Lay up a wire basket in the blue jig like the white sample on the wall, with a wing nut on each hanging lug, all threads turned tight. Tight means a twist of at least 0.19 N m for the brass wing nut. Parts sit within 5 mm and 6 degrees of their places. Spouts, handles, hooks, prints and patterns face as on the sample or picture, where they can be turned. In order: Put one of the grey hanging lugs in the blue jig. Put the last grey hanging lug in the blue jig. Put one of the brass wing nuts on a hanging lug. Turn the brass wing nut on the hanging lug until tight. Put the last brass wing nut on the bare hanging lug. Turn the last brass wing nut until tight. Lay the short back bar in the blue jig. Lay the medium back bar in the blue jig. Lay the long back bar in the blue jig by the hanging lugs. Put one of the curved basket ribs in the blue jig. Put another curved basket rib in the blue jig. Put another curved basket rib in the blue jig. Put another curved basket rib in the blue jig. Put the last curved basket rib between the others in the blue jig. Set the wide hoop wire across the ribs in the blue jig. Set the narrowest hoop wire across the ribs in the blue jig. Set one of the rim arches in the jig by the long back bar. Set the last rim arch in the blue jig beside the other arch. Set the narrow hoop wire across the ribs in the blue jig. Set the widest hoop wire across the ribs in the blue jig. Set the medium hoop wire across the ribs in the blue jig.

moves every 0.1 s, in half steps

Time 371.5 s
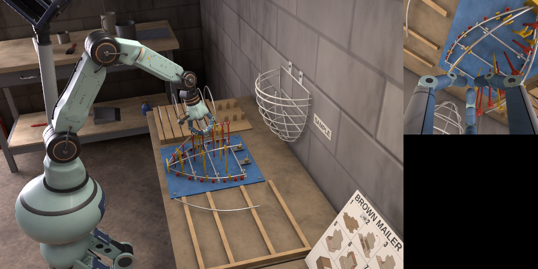C533 R485727600526596495480511597016t500484633i514508633m486508633e404617575

R522524383529512509500
R522526383529510509500
R523530385527510510500
R522532388527510510500
R521536389525510511500
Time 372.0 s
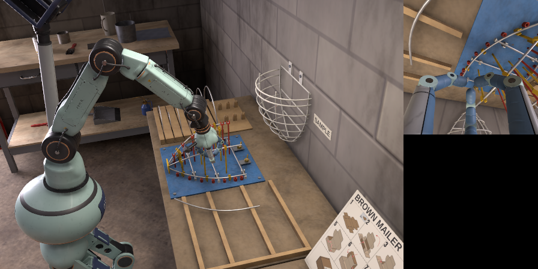C533 R490734571518597516490485598016t500484633i514508633m486508633e411619559

R520538392525510511500
R520542392525510511500
R520544392525510511500
R520548394525510514500
R519554397523508515500
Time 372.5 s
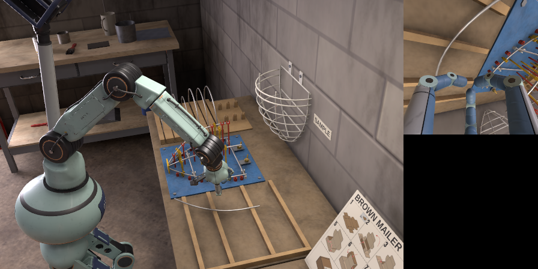C533 R495747540509591541504459591016t500484633i514508633m486508633e425634539

R517556414518506512500
R511558430514506509500
R507552458509504506500
R504542485
R502522499
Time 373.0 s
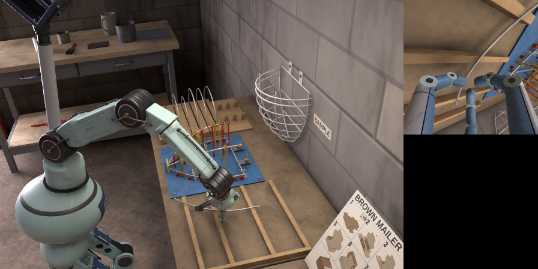C533 R498760527505587549509451587016t500484633i514508633m486508633e433651526

hold
hold
hold
hold
R500510507502502499500
R502522513506502498500
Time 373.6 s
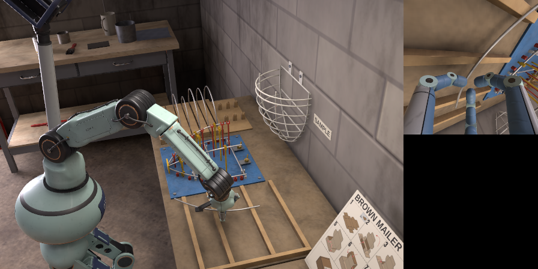C533 R498761528506587550510450586016t500484633i514508633m486508633e434651526

R502528516
R502526516504500499500
R501522514
R501518512
hold
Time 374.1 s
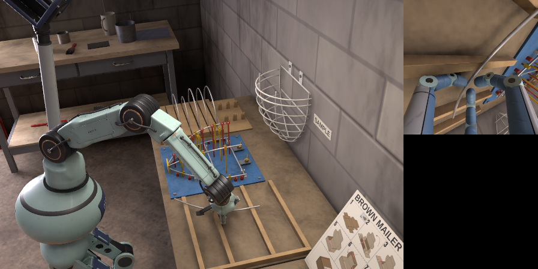C533 R498767532506585552509448585016t500484633i514508633m486508633e436656527

hold
R500500500
hold
Rt500506500i495498500m505497500
hold
Ri495497500
Rt500500499i495497499m505497499
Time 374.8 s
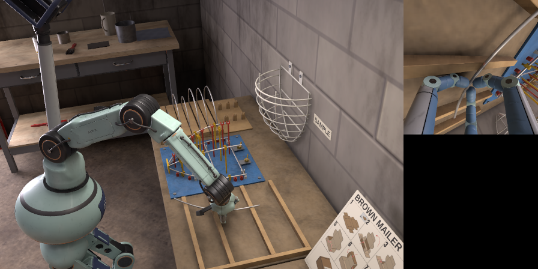C533 R498767532506585552509448585008t500488634i510507633m489507633e436656527

Rt500499499i495496499m505496499
Ri495496499m505496499
Rm505496499
Rt500505497i496497496m504497496
Rt500508495i493495493m507495493
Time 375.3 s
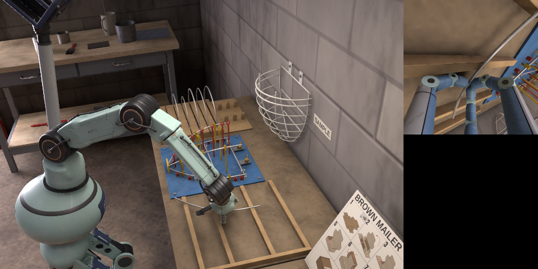C533 R498767532506585552509448585004t500486633i507504634m493504634e436656527

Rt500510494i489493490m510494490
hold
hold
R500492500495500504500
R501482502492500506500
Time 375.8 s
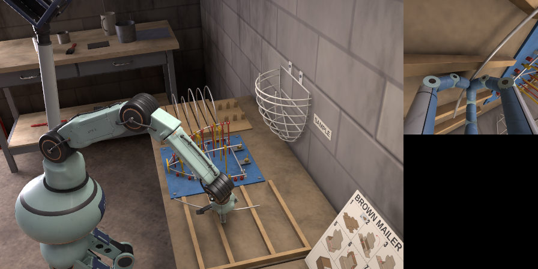C533 R498766532505586550510450586001t500489632i506504632m494505632e436655527

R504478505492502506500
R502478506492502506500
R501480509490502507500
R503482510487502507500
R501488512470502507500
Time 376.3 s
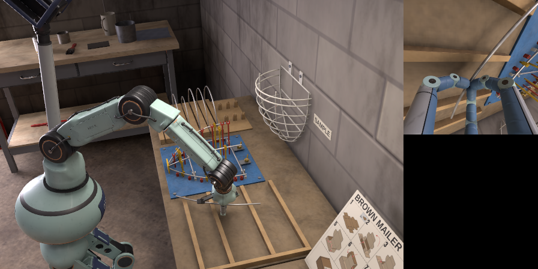C533 R498761534500592540515460591001t500489632i505504632m494505632e435651532

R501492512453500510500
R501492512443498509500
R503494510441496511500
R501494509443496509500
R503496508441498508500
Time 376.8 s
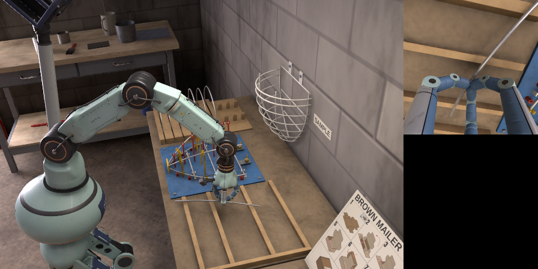C533 R499759535491599489514512598001t500489632i505505632m494505632e435645548

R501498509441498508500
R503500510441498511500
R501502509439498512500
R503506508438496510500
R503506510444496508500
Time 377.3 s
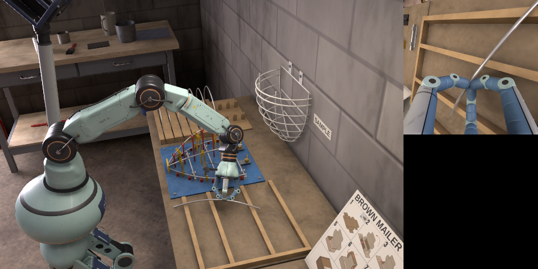C533 R499759535484578440508562578001t500489632i505505632m494505632e440656564

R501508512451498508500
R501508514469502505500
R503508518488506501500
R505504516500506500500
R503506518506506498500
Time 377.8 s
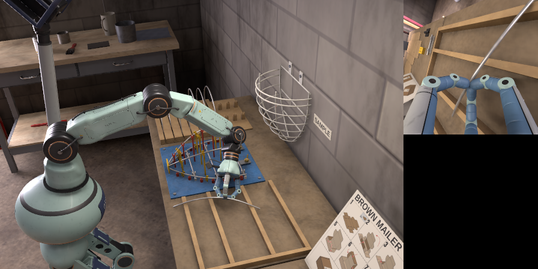C533 R500760539480566428508575566001t500489632i505504632m494505632e444668571

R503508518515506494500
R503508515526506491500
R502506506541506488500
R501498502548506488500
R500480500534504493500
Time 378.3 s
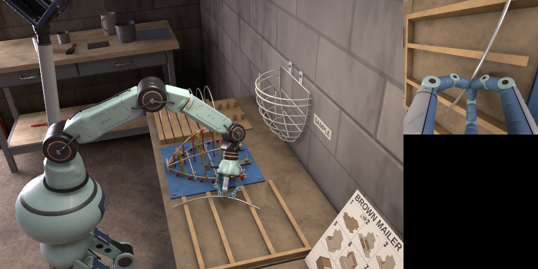C533 R501761543483586452518550585001t500489632i505505632m494505632e441659566

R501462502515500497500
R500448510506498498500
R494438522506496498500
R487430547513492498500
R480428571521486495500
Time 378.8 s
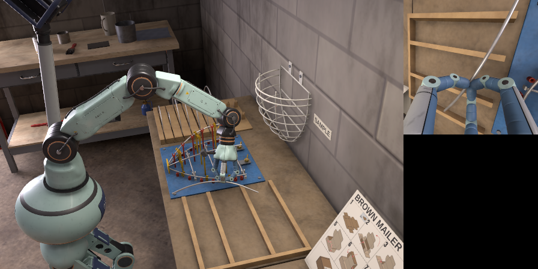C533 R499746551488591461515540590001t500489632i505505632m494505632e434645565

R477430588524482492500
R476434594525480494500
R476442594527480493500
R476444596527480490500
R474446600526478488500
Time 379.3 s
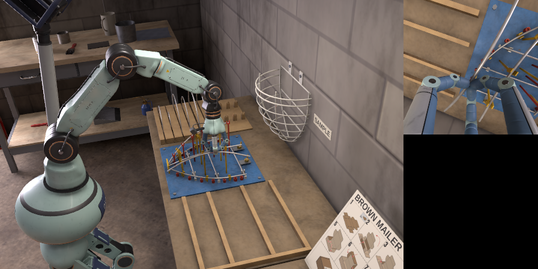C533 R493729577503598483499517599001t500489632i505505632m494505632e419627569

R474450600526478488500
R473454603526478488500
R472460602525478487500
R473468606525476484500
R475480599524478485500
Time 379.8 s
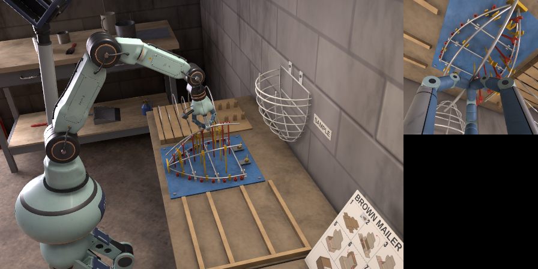C533 R486719606517598508479496598001t500489632i505505632m494505632e405617572

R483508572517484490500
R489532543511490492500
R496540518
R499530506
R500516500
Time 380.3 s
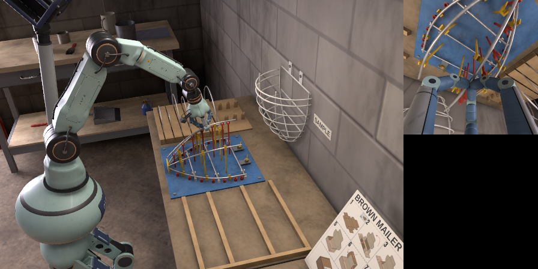C533 R484726615521596516472491596001t500489632i505505632m494505632e405618574

hold
hold
hold
hold
R502510499495506496500
R502518499490510493500
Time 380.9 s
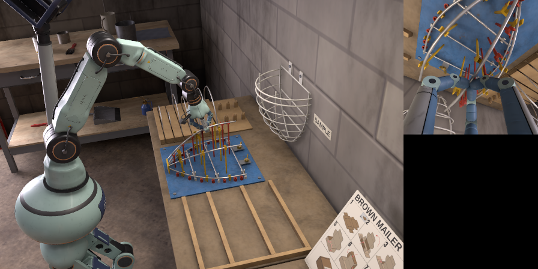C533 R484727614523596513475494597001t500489632i505505632m494505632e405618574

R500522500
R498522501497502500500
R500518500
R499514498
R497508500
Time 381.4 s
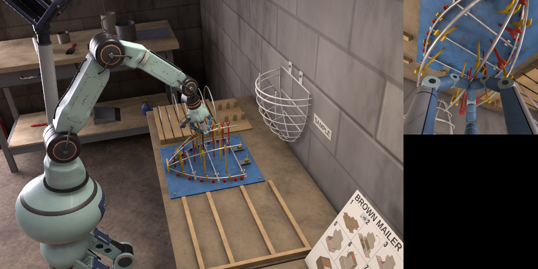C533 R484732614525596510477496597001t500489632i505505632m494505632e407620576

hold
R500500500
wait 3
Rt500507496i492494493m508494493
Rt500503498i498497496m502497497
Rt500498500i505501499m495501500
Rt500496500i508503500m493502500
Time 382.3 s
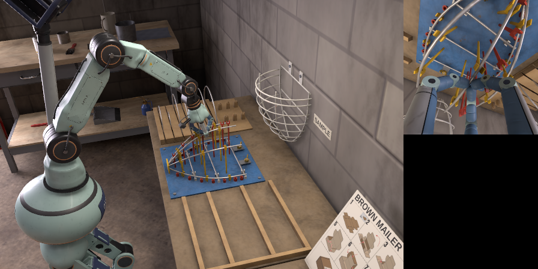C533 R484732614525596510477496597005t500488632i508506632m492505632e407620576

Rt500496501m494502501
Rm496502501
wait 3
Rt500501500
hold
hold
R496478498t500499500
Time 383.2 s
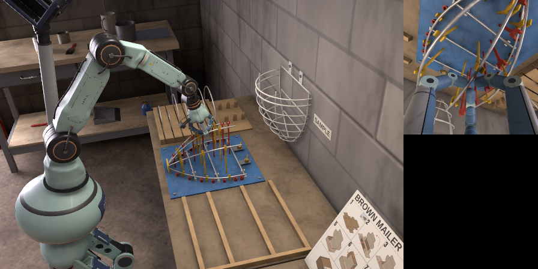C533 R484732614524596510477496597014t500485633i513508633m487508633e407620576

R489452495500504500500
R472434486505516506500
R455428476509532513500
R437434464513546518500
R423446459514556522500
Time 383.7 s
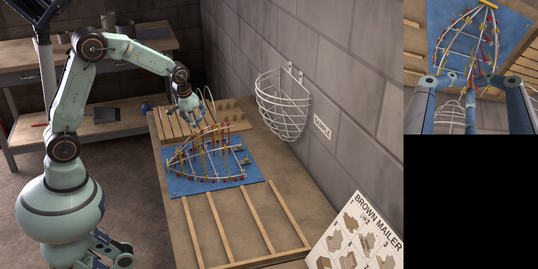C533 R472715608519598512504487599015t500484633i513508633m487508633e395611570

R418456455514562527500
R418466455513562528500
R427486461508554524500
R442504468505544521500
R468510483502526513500
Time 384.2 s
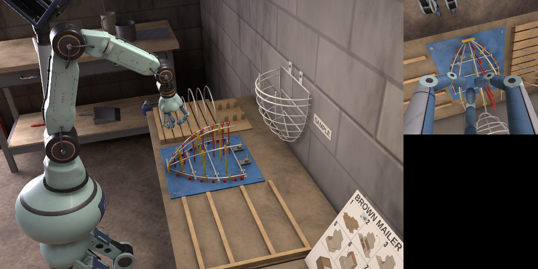C533 R454710599506599515550484585015t500484633i513508633m487508633e381605562

hold
hold
hold
R499500498
hold
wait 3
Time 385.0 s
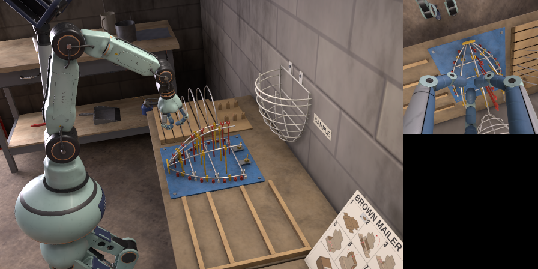C533 R453711598504599514554486583015t500484633i513508633m487508633e381605562

B500502500
B501506500
B503510500
B504514500
B504517500
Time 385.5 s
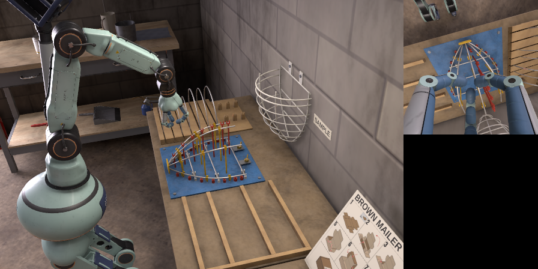C533 R453711603504599515554486583015t500484633i513508633m487508633e381605566

B505520500
B506522500
R501500502 B506525500
B507528500
B508530500
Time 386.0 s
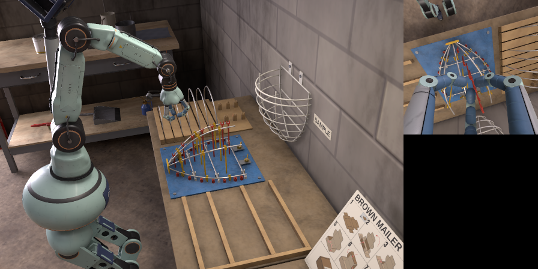C533 R454711617504599515554486583015t500484633i513508633m487508633e382605579

B508532499
B509534499
B509535500
B509537500
B509537500
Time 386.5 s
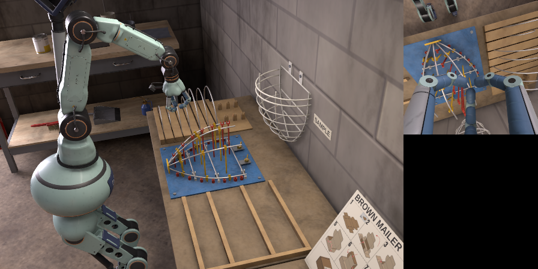C533 R455711637504599514554486583015t500484633i513508633m487508633e383605598

B510538500
B510539500
B510539500
B510539500
B510538500
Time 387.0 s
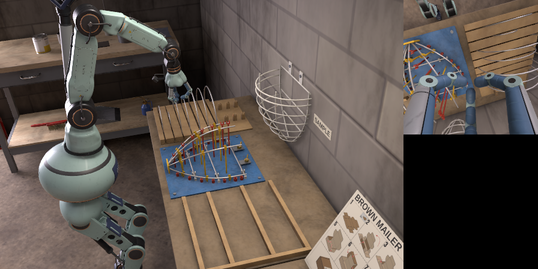C533 R456711659504599514554486583015t500484633i513508633m487508633e384605620

B509538500
B509536499
B509535499
B508532500
B508531500
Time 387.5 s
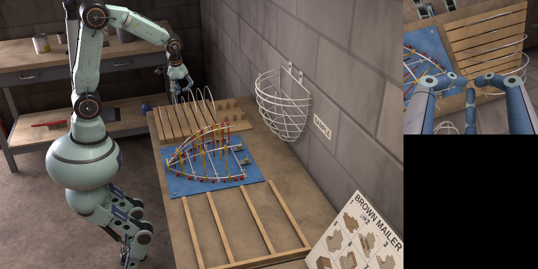C533 R457711678504599514554486583015t500484633i513508633m487508633e385605640

B508529500
B507527500
B506524500
B505521500
B504518500
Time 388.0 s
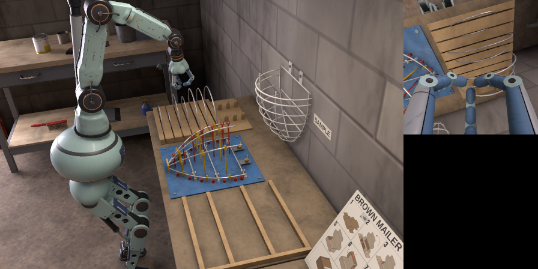C533 R458711692504599514554486583015t500484633i513508633m487508633e386605655

B504515500
B503512500
B502508500
B501504500
hold
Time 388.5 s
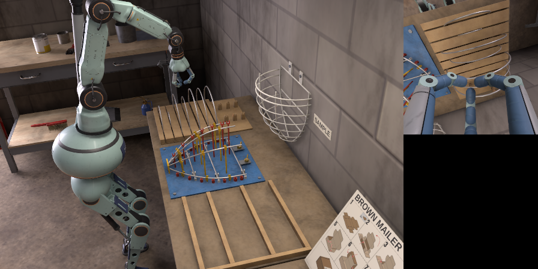C533 R458711697504599514554486583015t500484633i513508633m487508633e386605661

hold
hold
hold
R497486500501506502500
R496478498504514505500
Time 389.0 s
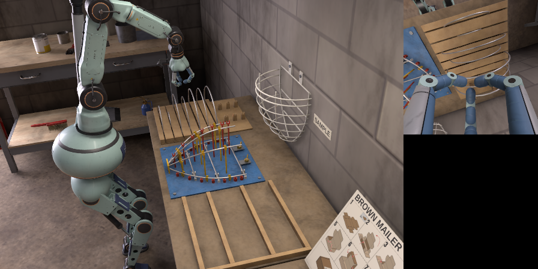C533 R458709697504599515557486581015t500484633i513508633m487508633e385605660

R491498494508534511500
R481528491514556519500
R479550491516568525500
R477560489516572528500
R481560491514562527500
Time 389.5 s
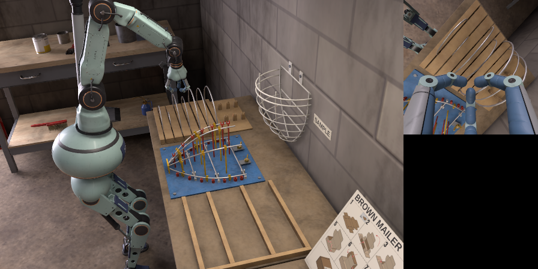C533 R452719695495596528593494537015t500484633i513508633m487508633e388605660

R487554492511548522500
R491546494505528514500
R496536498
R498520501
R500506500500500500500
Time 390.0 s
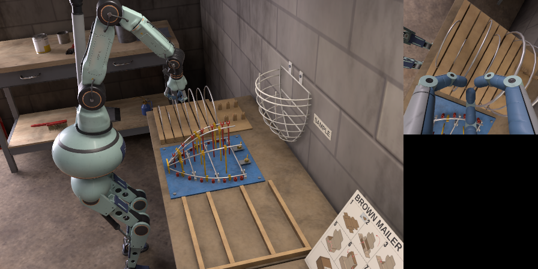C533 R451728694493594533598501520015t500484633i513508633m487508633e395608661

hold
hold
hold
R492516503499500496500
R486532505500500493500
R490534510502500496500
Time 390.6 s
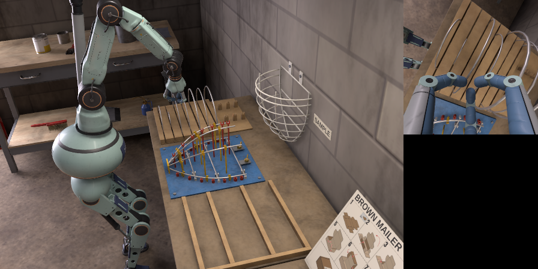C533 R450731694495594532598499520015t500484633i513508633m487508633e396608661

R495530511
R499518506
hold
hold
Rt500505500i496497500m504498500
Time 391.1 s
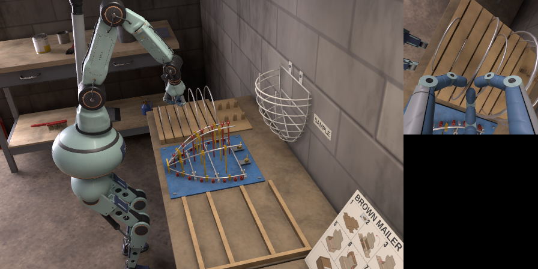C533 R449736696496594533598498520015t500484633i513508633m487508633e398609662

hold
Rt500505500i496497500m505497500
Rt500505500i495498500m505497500
Rt500500499i495498500m505497500
Ri495497499m505497499
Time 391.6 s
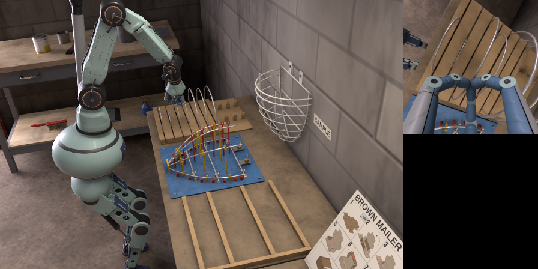C533 R449735696496594533598498520003t500489634i508505633m493505634e398609662

Rt500503498i498498498m502498498
Rt500506497i496497495m505497495
Ri496498496
hold
Rm504497497
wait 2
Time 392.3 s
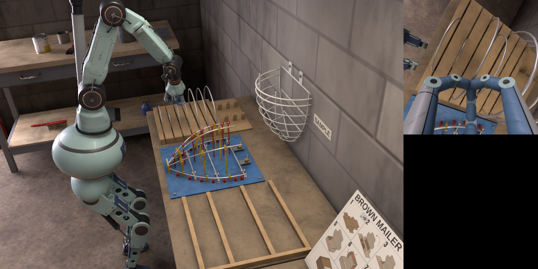C533 R449736696496594533598498520001t500490632i507505632m494505633e398609662

R501482502
R501464502
R499454498
R499450496
R498444484
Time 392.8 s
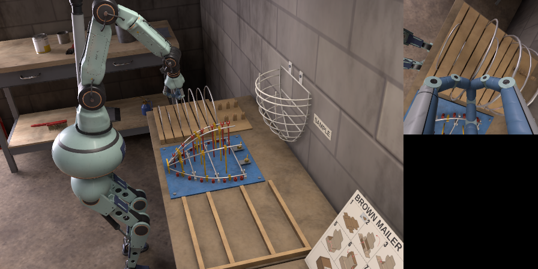C533 R449725695496594533598498520001t500491632i507505632m494505633e392607660

R495434466
R492430441502500499500
R495428417
R498438402502498499500
R505446398502498499500
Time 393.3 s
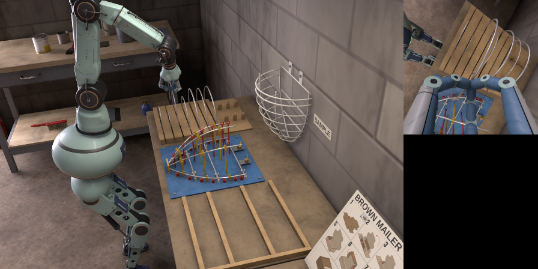C533 R447707675497594535598496520001t500491632i507505632m494505633e377602656

R514454393503498500500
R519460390503498500500
R526470390502500499500
R534476389502500499500
R542482388502498499500
